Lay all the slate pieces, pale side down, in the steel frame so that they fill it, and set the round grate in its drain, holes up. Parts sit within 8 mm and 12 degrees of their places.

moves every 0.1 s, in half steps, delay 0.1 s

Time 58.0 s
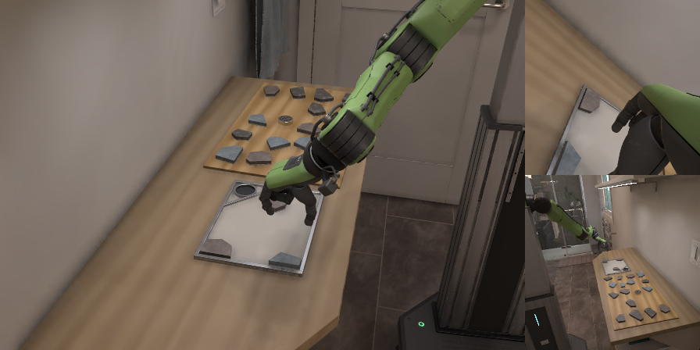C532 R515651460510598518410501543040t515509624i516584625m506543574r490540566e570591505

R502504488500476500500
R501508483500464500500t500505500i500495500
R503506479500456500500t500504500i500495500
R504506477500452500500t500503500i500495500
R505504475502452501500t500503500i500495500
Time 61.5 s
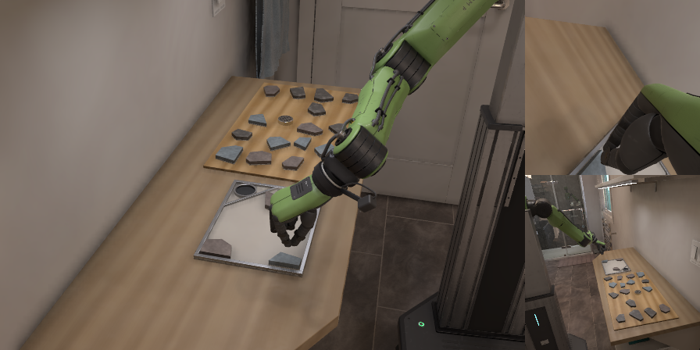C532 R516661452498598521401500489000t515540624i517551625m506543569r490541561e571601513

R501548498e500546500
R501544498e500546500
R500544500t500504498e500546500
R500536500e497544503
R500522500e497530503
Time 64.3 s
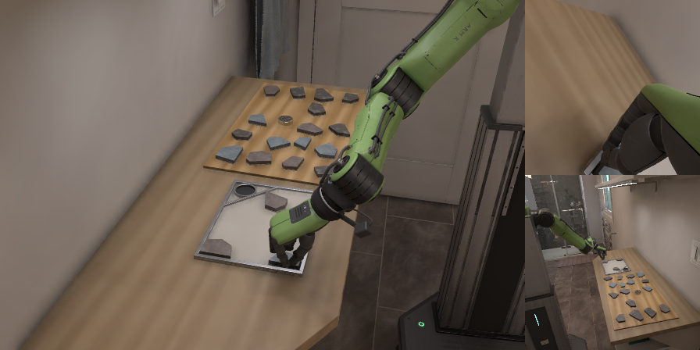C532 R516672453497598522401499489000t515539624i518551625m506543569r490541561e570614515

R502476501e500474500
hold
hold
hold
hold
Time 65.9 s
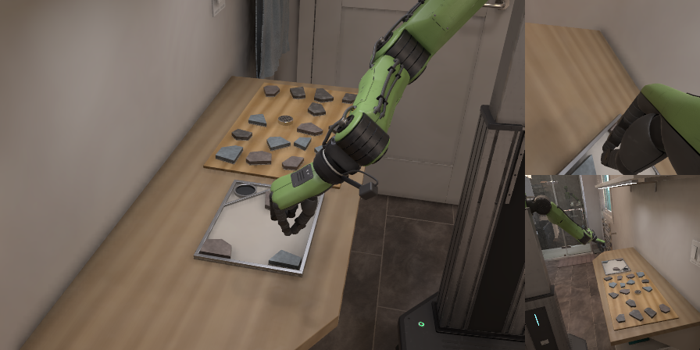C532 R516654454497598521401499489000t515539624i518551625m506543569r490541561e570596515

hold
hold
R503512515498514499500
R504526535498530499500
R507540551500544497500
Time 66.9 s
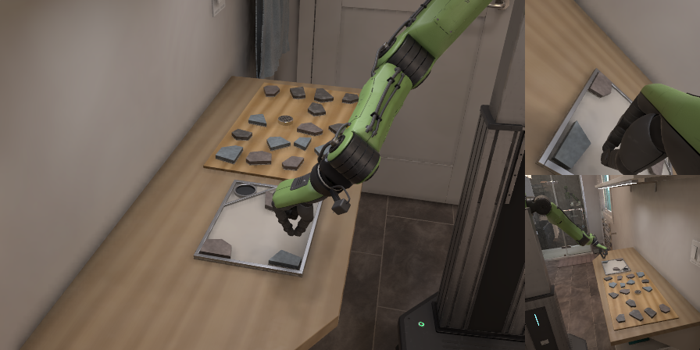C532 R518666468507598520406500533000t515539624i518551625m506543569r490541561e572598514

hold
hold
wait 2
R500496497
R500494494
R500494494
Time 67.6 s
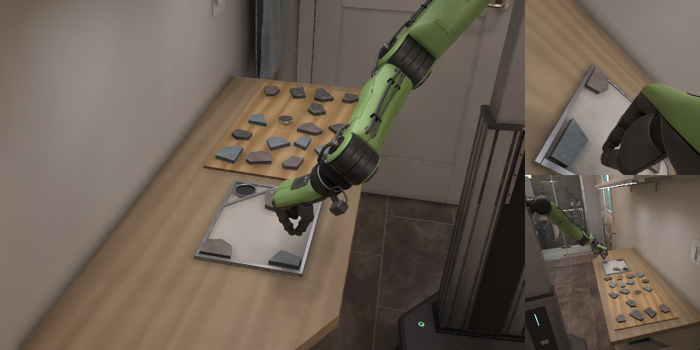C532 R519666468507598520406500535000t515539624i518551625m506543569r490541561e573599514

hold
hold
hold
R500504500
R500518500e500518503
R500536500e500536503
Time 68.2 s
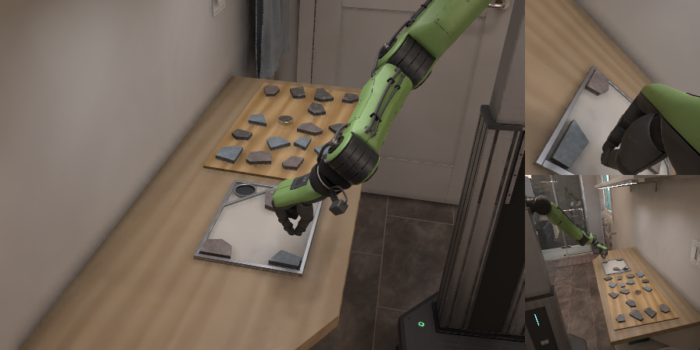C532 R518666468508598520406500535000t515539624i518551625m506543569r490541561e572598513

R501548498e500548503
R500546497e500546500
R501540498e500542500
R500524500e500524500
hold
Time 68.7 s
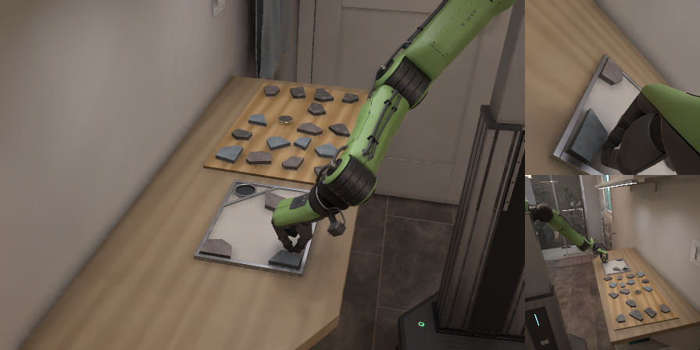C532 R519677468508598520406500535000t515539624i518551625m506543569r490541561e572609513

hold
hold
hold
R498500496t500503499
R498500493498500499500
R496500489i500498499
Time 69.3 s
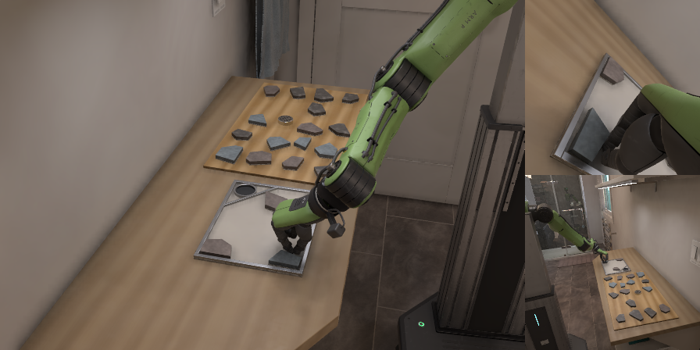C532 R518677467508598520406500535000t515539624i518551625m506543569r490541561e572610513

R497500492
R497500495
hold
R500500500
R502500501
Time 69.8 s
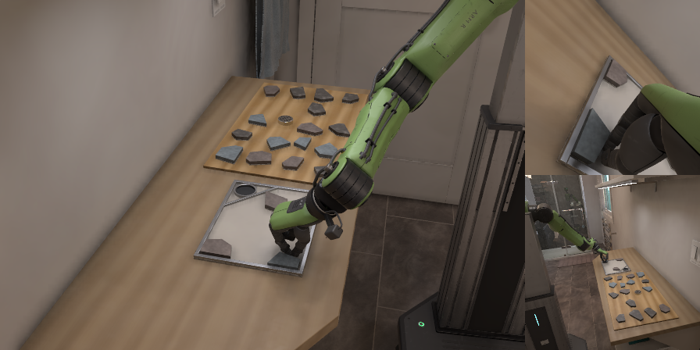C532 R518677466508598519406501535000t515539624i517551625m506543569r490541561e572610511

R503500503
hold
Ri500497499
hold
R500498500
R500490500i501497499e500490500
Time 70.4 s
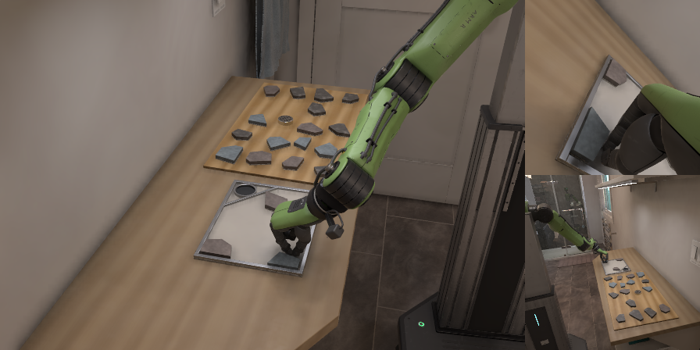C532 R518677466508598519406501535000t515539624i517551625m506543569r490541561e572610512

R500472500e500472500
R500456500e499458502
R500448500e497454503
R502448501e499454504
R502454501i500497499e500454503
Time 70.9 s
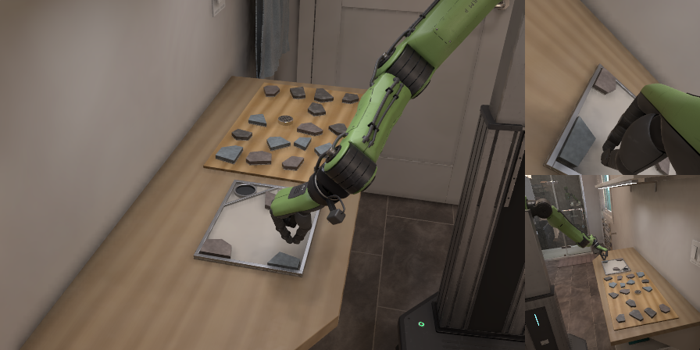C532 R518668466508598519406501535000t515539624i518551625m506543569r490541561e572603512

R500470500e503462500
R500488500e501480498
hold
hold
hold
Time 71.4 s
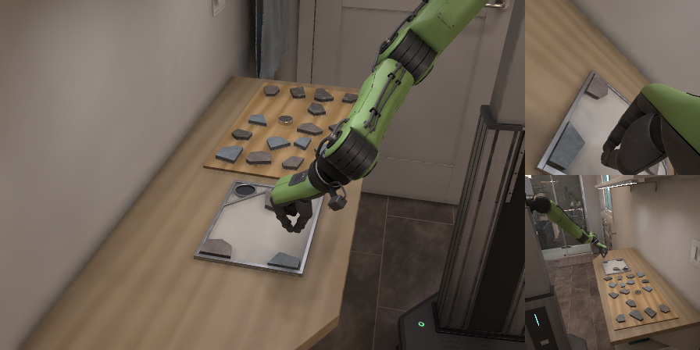C532 R518663466508598519406501535000t515539624i517551625m506543569r490541561e572595512

hold
R483508520496486507500t500502499i500498499
R466518542493472515500t500491501i499510502m500500501r500500502
R456522565490456521500t500474501i498528502m500500504r500499504
R452516572487446521500t500466500i498536500m500500506r500499505
R458512577487438518500i499529499
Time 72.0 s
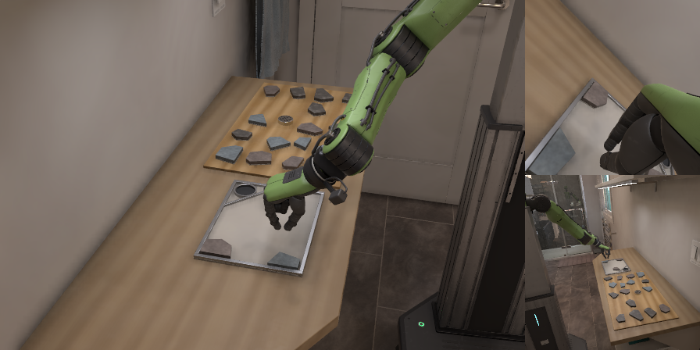C532 R511666473496599516402493518006t515531625i516561627m506543570r490541562e570595525

R464506577490438512500t500485499
R472502579493440505500
R478498578495442496500
R487498581498446490500
R492498583501450483500
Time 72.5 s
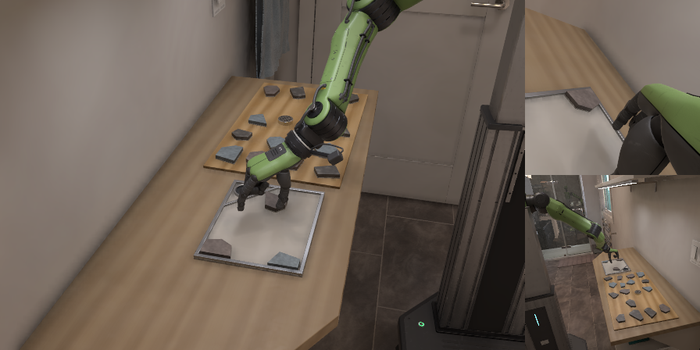C532 R501667495484599501409486461048t515504624i515589626m506543575r490540566e558573555

R501500588503454479500t501501500i500499499
R509500592505456475500
R518498599505458473500t500501500
R526496609505460473500
R535498616502464476500
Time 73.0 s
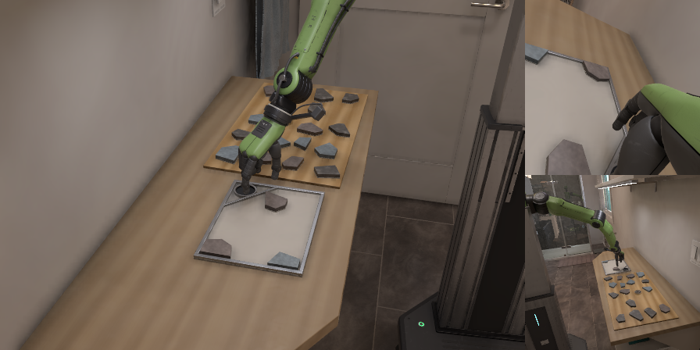C532 R503667516502600501428502431046t515505624i515588625m506543575r490540566e554561559

R545496623501466477500
R555496620497470479500
R560496617493472484500
R567498615492476488500
R571498613492478491500
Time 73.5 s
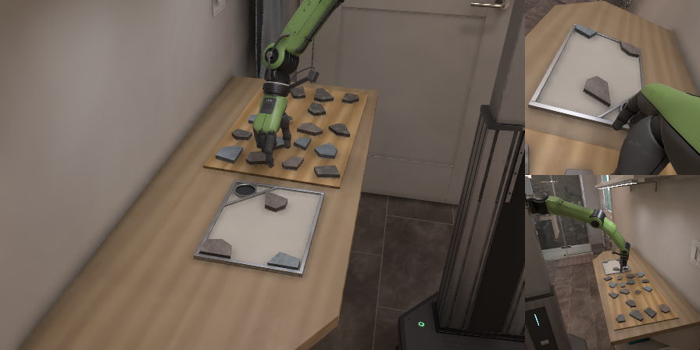C532 R515667547520598504453513413046t515505624i515588625m506543575r490540566e559560568

R577500610491482495500
R581500608490484497500
R585500604490486499500
R589498602490486502500
R593496598492488503500
